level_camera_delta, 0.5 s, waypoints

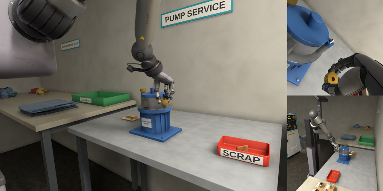R 70 118 625, 0 100 0, 81 0 59, 22, tips 13 20 104, 20 52 105, 6 56 105, -8 35 48. Base. Camera 292, -1 15 99, 100 5 0

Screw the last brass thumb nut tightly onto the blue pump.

R519440584500462499485t502523493i499489496m499489496r500501499 B500500500
